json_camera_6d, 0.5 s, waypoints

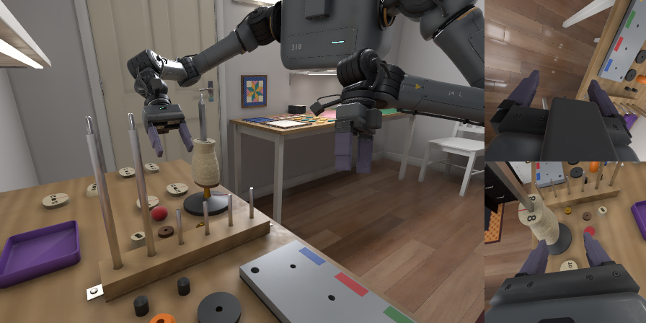R -167 -34 620, 41 83 -37, -83 18 -52, 66. L 236 10 526, -7 100 -4, -72 -8 -69, 94. Base. Camera 297, -2 -95 -31
{"right": {"position": [-0.167, -0.034, 0.620], "rotation": [0.370, -0.524, -0.767, -0.832, 0.182, -0.525], "gripper": 0.066}, "left": {"position": [0.236, 0.010, 0.526], "rotation": [0.693, 0.013, -0.721, -0.718, -0.078, -0.691], "gripper": 0.094}, "base": [0.000, 0.000, 0.000]}

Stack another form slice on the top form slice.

{"right": {"position": [-0.237, 0.058, 0.612], "rotation": [0.389, -0.387, -0.836, -0.862, 0.167, -0.478], "gripper": 0.066}, "left": {"position": [0.236, 0.010, 0.526], "rotation": [0.693, 0.014, -0.721, -0.718, -0.078, -0.691], "gripper": 0.094}, "base": [0.000, 0.000, 0.000]}
